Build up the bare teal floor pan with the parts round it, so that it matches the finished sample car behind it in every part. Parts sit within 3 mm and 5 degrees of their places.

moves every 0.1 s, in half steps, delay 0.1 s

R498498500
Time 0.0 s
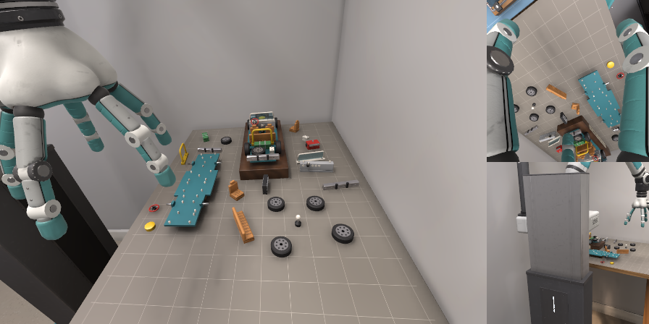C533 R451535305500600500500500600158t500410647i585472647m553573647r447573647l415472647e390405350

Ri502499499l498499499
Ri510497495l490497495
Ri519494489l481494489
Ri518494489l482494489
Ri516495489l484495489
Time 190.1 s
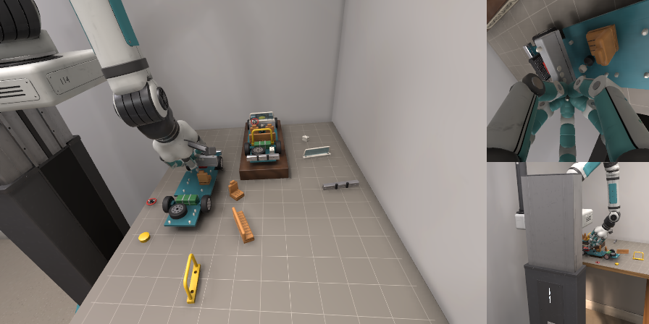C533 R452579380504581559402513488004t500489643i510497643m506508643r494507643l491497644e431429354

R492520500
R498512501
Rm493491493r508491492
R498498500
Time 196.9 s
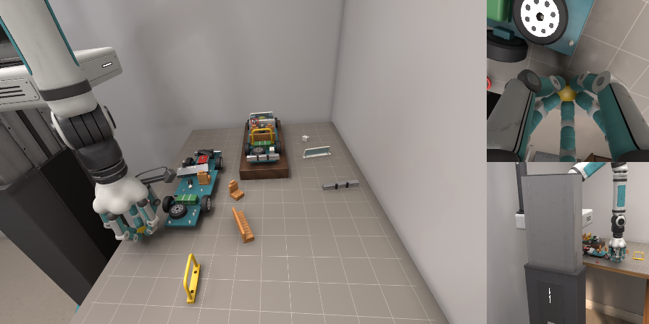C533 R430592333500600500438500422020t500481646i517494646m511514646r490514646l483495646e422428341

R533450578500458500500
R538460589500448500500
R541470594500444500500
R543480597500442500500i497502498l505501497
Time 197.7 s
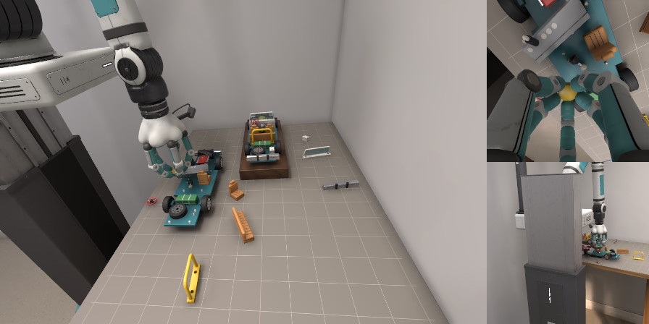C533 R446578369500600499507499400020t500481646i518494646m511514647r490514646l483494645e427416374

R539504587500450500500
R531508575502458500500t500502499i497501499m497497498r502497498l501502500
R525512559502468499500
R514512534502482499500t500500502i502499503m501502502r500501502l497500503
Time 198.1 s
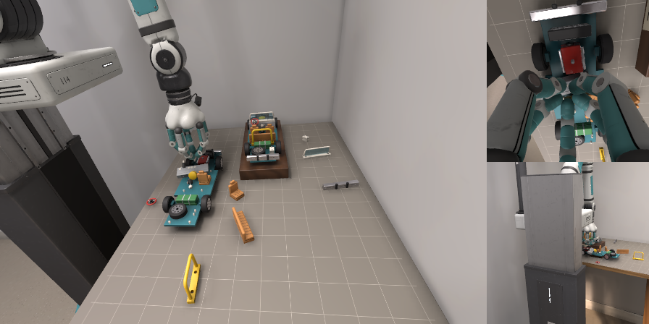C533 R455579388500600499543499410013t500484645i514496644m508510645r492511645l487495644e431418389

Rt500498501i504499502m501502501r498503502l496499502
Rt500501499i498500499m498498499r501499499l502500499
Rt500501501i499500501m500501501r500500501l500500501
R496498499500506498500t500501500i499500500m500499500r501499500l501500500
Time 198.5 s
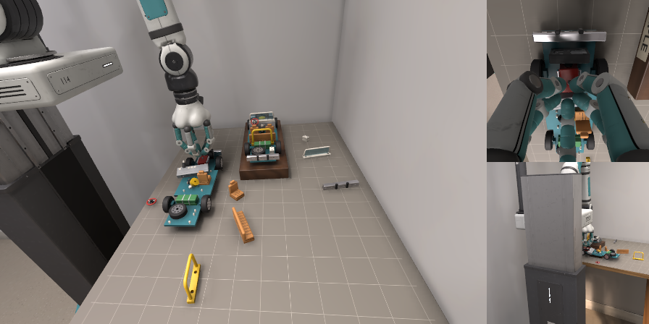C533 R457581393500600499550500413014t500483646i516495646m508511646r491512646l484495646e432419392

R492496498501516494500t500499501i502499501m503504501r498503501l498499501
R489494495502530490500l499500501
R485494494503540486500m502503501
R486496497501536486500r499501501
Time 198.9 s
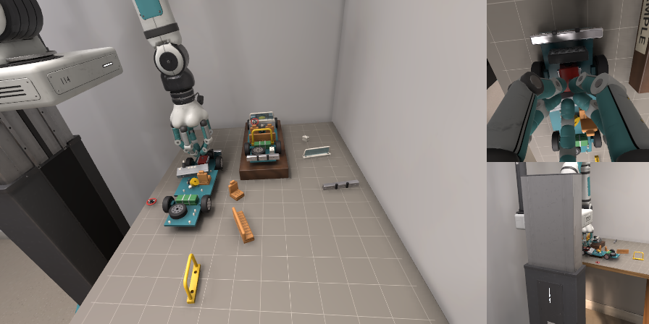C533 R456580393504600500539499408016t500484646i515495646m509513646r491513646l484495646e431418391

R488498497498526489500
R491498496496520493500
R493498496495520495500
R491498496495520495500
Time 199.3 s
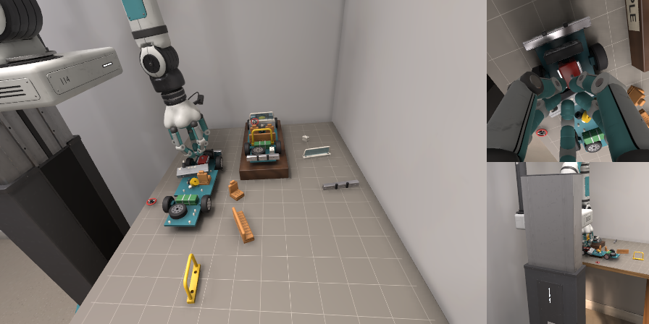C533 R454580392512599498517496402018t500483646i516494646m510514647r490514647l484495647e430417392

R488498497494526490500
R486498499488534489500
R482498498484540488500
R482498496482540490500
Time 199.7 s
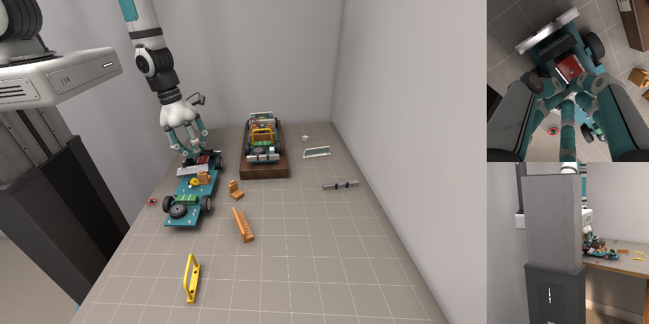C533 R452580392517598490497490401018t500483646i516494646m510514647r490514647l484495647e430417397

R482496496480540491500
R482498496477542492500
R482498496477542492500
R482498496477542492500
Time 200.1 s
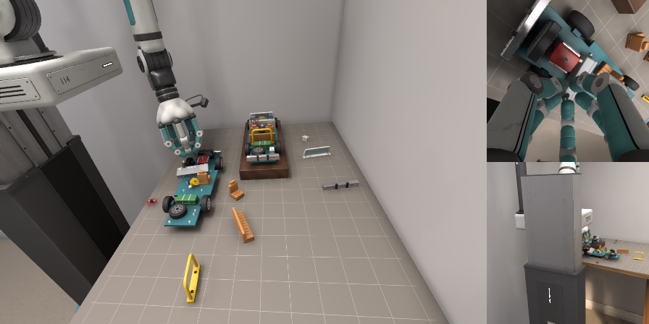C533 R449579391518594470466477409018t500483646i516494646m510514647r490514647l484495647e429419407

R484498496479540495500
R484500496481536495500
R488502497484528498500
R490506498490520500500
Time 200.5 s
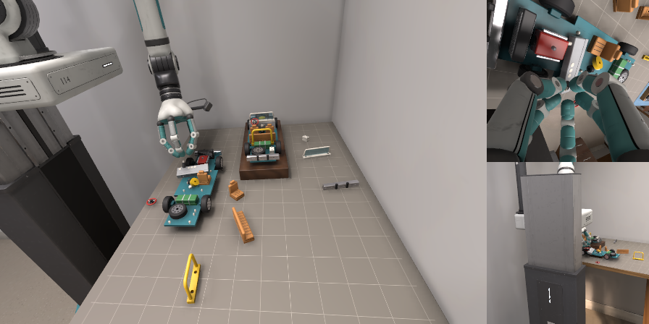C533 R446579390510587451440466428018t500483646i516494646m510514647r490514647l484495647e430423416

R492508498494512499500
hold
hold
R499498498500500500500
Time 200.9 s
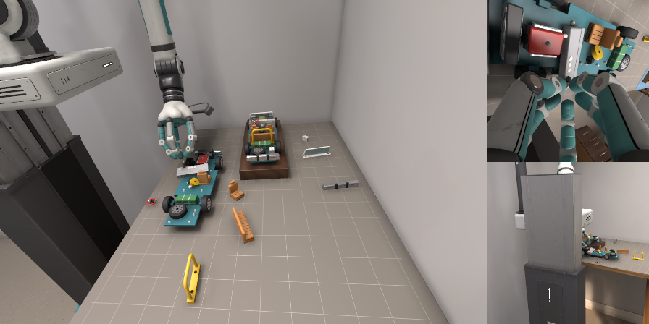C533 R444580390505584445433463436018t500483646i516494646m510514647r490514647l484495647e432427419

hold
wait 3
R501500496
hold
R499498498
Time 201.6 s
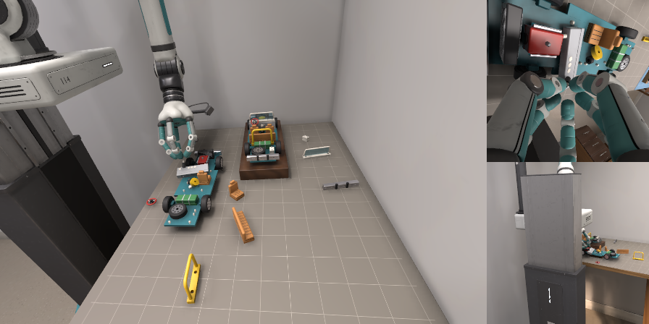C533 R444580389505584445433462436018t500483646i516494646m510514647r490514647l484495647e432427419

hold
hold
R497510495497500497500
R498520491495502495500
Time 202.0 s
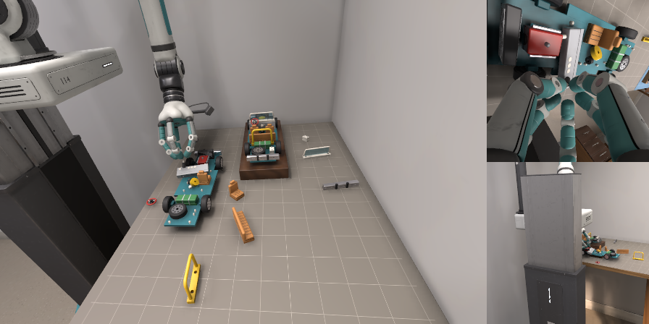C533 R444580389505583445433462436018t500483646i516494646m510514647r490514647l484495647e432427419

R499522487497502495500
R499518485
R499514487
R498510491
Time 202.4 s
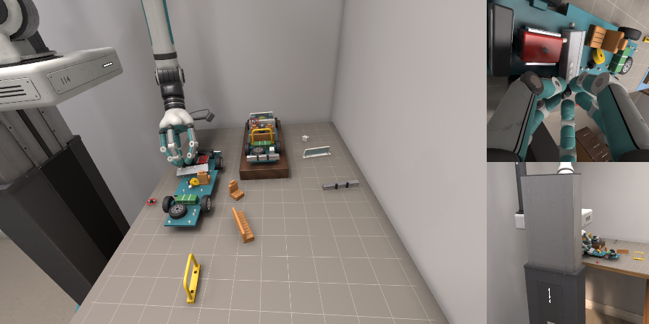C533 R445585387507582443431463438018t500483646i516494646m510514647r490514647l484495647e436432420

R499504494
hold
hold
Rt500501500i499501501m499498500r502498500l502501500
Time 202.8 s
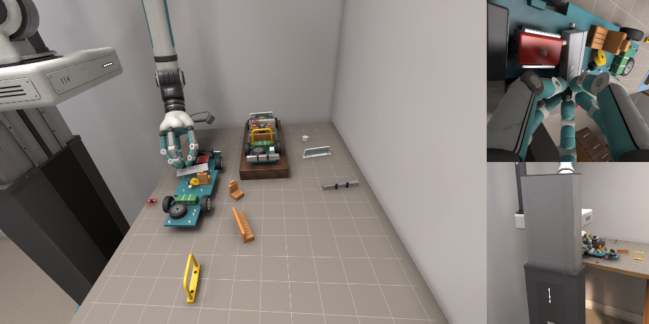C533 R445586386507582443431463437018t500483646i516494646m510514647r490514647l484495647e437433420

Ri500501500m499499499r501499499l502500499
Rt500504498i495502497m496495496r504495496l507502496
Rt500506497i492503495m494493495r505493495l509503495
Rt500506497i491503496m495493496r505493496l509503496
Rt500498502i503499503m502503503r498503503l497499503
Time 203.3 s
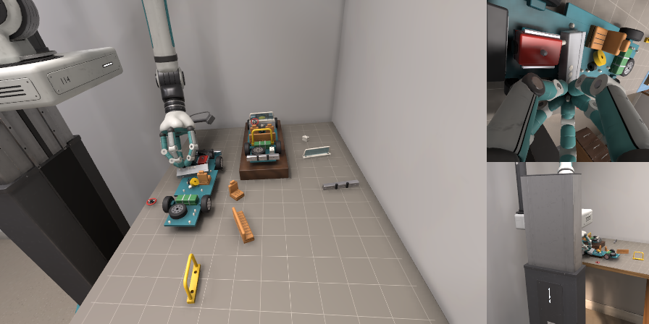C533 R445586386507582443431463437007t500488645i512496644m507509644r493509644l490497644e437433420

Rt500498501i502499501m501502501r499502501l499500501
Rt500503498i495502496m497496497r503496497l506502496
Rt500511494i486505491m491488492r508488492l515505491
Rt500511494i485505491m491487491r509488491l515505490
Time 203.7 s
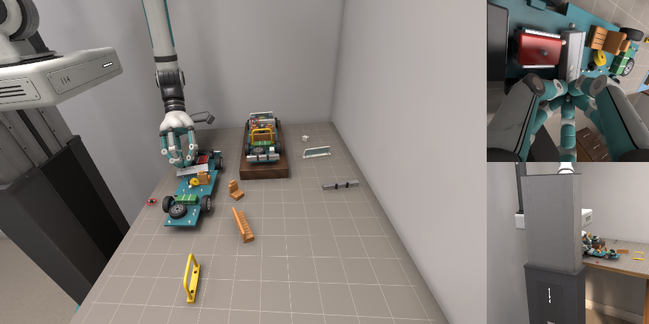C533 R445586386507582443431463437007t500488645i511496644m507509644r494509644l490497644e437433420

Rm492489492
Ri487504492r507490493
Rl513504492
R499498498
R499496496
R497492495
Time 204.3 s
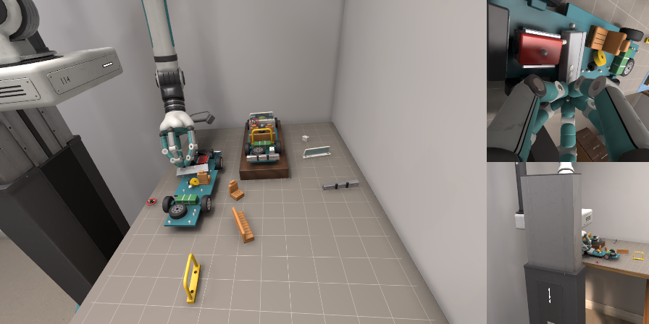C533 R445586386507582444432463437004t500489644i510497644m506508644r495507644l491497644e437433420

R497488495
R497484495
R499480496
R499474498
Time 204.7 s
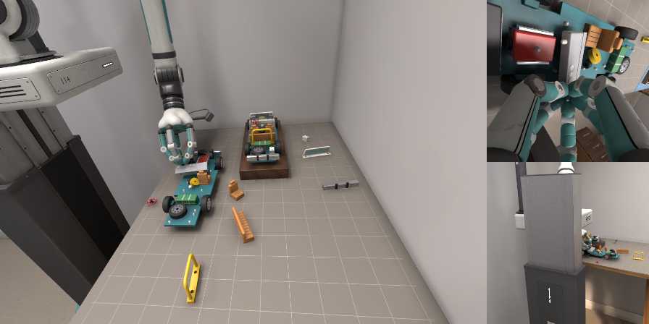C533 R444583385507582443431463437004t500489644i510497644m506508644r495507644l491497644e436431419

R498470500
R499470504502500499500
R502466519511498496500
R506466534522498495500
